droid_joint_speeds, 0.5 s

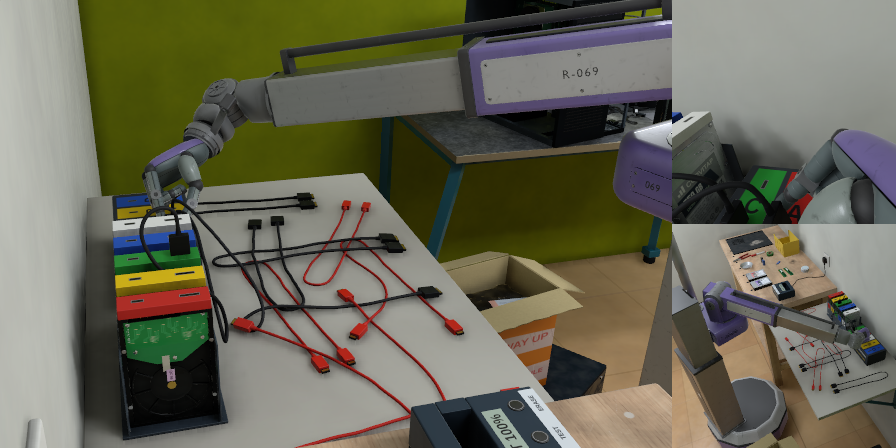R joints 59 77 295 61 -80 -38, 598 -528 109, 24 71 -66, 95 -30 2, 1, tips 16 33 121, 15 66 123, 7 33 70, -8 29 63, -17 31 56. Torso joints 705. Base. Camera 1006 476 604, -52 -74 -43, -82 57 2

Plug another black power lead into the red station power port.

[-0.02, 0.02, -0.019, -0.14, 0.12, -0.07, 1.00, -0.003, 0.003, -0.002, 0.002, -0.006, -0.002, 0.000, 0.000, 0.000, 0.000, 0.000, 0.000, 0.000, 0.000, 0.000, 0.000, 0.000, 0.000, 0.000]
